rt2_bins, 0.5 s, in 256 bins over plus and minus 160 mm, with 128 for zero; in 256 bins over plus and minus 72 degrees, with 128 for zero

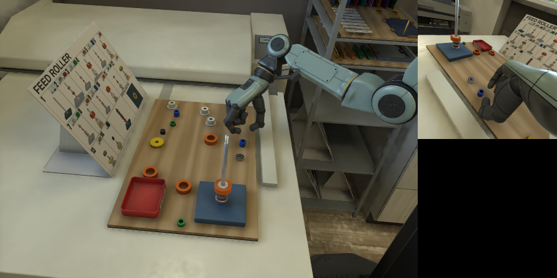R 486 -242 47, -5 27 -96, 95 30 4, 16, tips 22 31 128, 23 80 130, 8 53 90, -13 48 79. Base. Camera 660 532 663, -7 -77 -64, -100 6 3

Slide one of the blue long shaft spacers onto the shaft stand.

0 128 127 127 129 128 128 226 128 128 129 128 129 129 127 128 128 128 128 129 128 128 128
